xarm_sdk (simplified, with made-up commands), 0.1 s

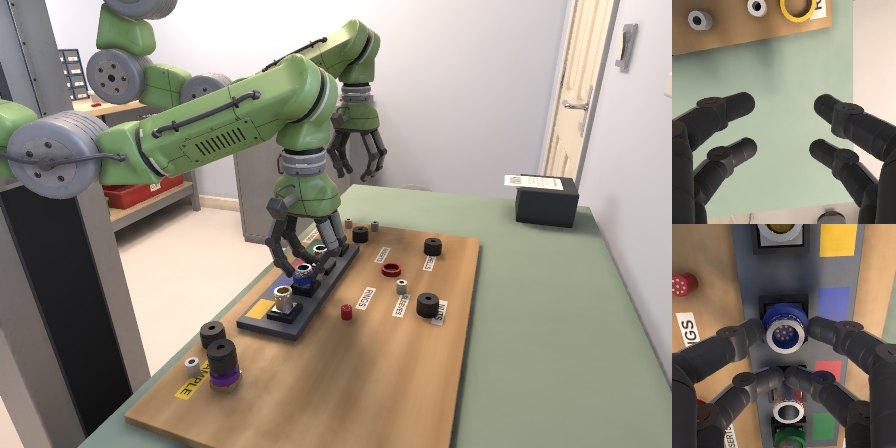R 486 8 59, -1 0 -100, -100 2 1, 27, tips 18 -20 147, 18 23 147, -18 7 142, -18 -8 142. L 453 340 107, 0 0 -100, -98 19 0, 40, tips 18 28 147, 18 -28 147, -18 -28 146, -18 28 147. Base. Camera 729 -501 374, -33 85 -40, 94 35 -2
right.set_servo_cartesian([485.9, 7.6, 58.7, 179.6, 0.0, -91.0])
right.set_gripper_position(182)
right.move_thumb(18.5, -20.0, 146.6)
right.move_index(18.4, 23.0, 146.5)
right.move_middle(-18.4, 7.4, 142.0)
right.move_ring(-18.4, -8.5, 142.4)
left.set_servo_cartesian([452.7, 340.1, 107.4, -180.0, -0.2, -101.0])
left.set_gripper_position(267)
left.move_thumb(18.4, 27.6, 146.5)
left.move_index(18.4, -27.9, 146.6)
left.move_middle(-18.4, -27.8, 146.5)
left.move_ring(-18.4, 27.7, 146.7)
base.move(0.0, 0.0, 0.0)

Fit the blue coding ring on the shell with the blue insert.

right.set_servo_cartesian([486.1, 7.9, 53.5, 179.6, 0.0, -91.0])
right.set_gripper_position(84)
right.move_thumb(18.5, -9.9, 143.0)
right.move_index(18.4, 7.4, 141.6)
right.move_middle(-18.4, 7.5, 141.9)
right.move_ring(-18.4, -8.6, 141.9)
left.set_servo_cartesian([452.4, 339.9, 107.7, -180.0, -0.1, -101.0])
left.set_gripper_position(268)
left.move_thumb(18.4, 27.5, 146.4)
left.move_index(18.4, -28.6, 146.5)
left.move_middle(-18.4, -27.6, 146.5)
left.move_ring(-18.4, 27.3, 146.2)
base.move(0.1, 0.1, 0.0)
